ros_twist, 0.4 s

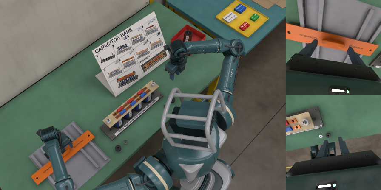R 333 -228 171, -1 0 -100, 3 -100 0, 33. L 446 427 61, -1 1 -100, 1 -100 -1, 98. Base. Camera -193 475 1394, 39 -35 -85, -69 -72 -1

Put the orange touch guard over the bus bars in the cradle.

right_twist: {linear: {x: 0.000, y: 0.000, z: 0.000}, angular: {x: 0.00, y: 0.00, z: 0.00}}
right_gripper: {position: 0.033}
left_twist: {linear: {x: -0.001, y: -0.004, z: -0.058}, angular: {x: 0.00, y: 0.00, z: 0.00}}
left_gripper: {position: 0.098}
cmd_vel: {linear: {x: 0.000, y: 0.000}, angular: {z: 0.000}}
